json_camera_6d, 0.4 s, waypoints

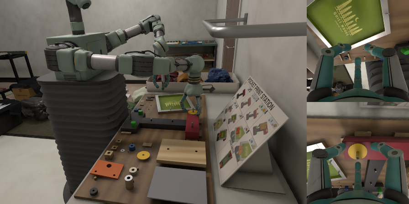R 208 42 1011, 5 92 39, -65 32 -68, 67, tips 0 -41 147, 38 22 147, -34 20 147. L 54 -97 1201, 5 92 39, 14 38 -92, 39, tips 0 27 147, 24 -14 146, -24 -14 146. Base. Camera 521, -6 -92 -39
{"right": {"position": [0.208, 0.042, 1.011], "rotation": [0.754, 0.218, -0.620, -0.655, 0.325, -0.682], "gripper": 0.067, "thumb": [0.000, -0.041, 0.147], "index": [0.038, 0.022, 0.147], "middle": [-0.034, 0.020, 0.147]}, "left": {"position": [0.054, -0.097, 1.201], "rotation": [0.989, -0.103, 0.106, 0.138, 0.378, -0.916], "gripper": 0.039, "thumb": [0.000, 0.027, 0.147], "index": [0.024, -0.014, 0.146], "middle": [-0.024, -0.014, 0.146]}, "base": [0.000, 0.000, 0.000]}

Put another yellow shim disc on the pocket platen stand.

{"right": {"position": [0.180, 0.013, 0.968], "rotation": [0.658, 0.259, -0.707, -0.751, 0.291, -0.593], "gripper": 0.064, "thumb": [0.000, -0.039, 0.146], "index": [0.035, 0.020, 0.147], "middle": [-0.035, 0.020, 0.147]}, "left": {"position": [0.054, -0.097, 1.201], "rotation": [0.989, -0.104, 0.106, 0.138, 0.379, -0.915], "gripper": 0.038, "thumb": [0.000, 0.027, 0.147], "index": [0.024, -0.014, 0.146], "middle": [-0.024, -0.014, 0.146]}, "base": [0.000, 0.000, 0.000]}
